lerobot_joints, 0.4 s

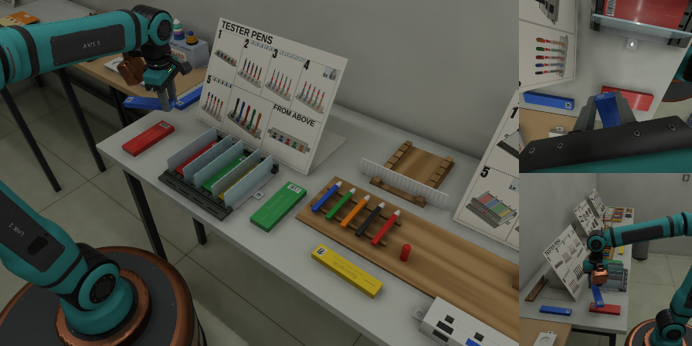R joints -25 -17 120 3 74 -105, 444 188 114, 2 6 -100, -77 -63 -6, 33. Base. Camera 155 -769 734, 37 63 -68, 84 -54 -5
{"j1.pos": -24.8, "j2.pos": -16.9, "j3.pos": 120.3, "j4.pos": 2.7, "j5.pos": 73.8, "j6.pos": -105.4, "grip.pos": 30, "forward.pos": 0.0, "left.pos": 0.0, "turn_left.pos": 0.0}

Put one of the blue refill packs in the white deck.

{"j1.pos": -16.1, "j2.pos": -24.3, "j3.pos": 125.6, "j4.pos": -0.5, "j5.pos": 72.4, "j6.pos": -78.1, "grip.pos": 21, "forward.pos": -0.1, "left.pos": 0.2, "turn_left.pos": 0.0}
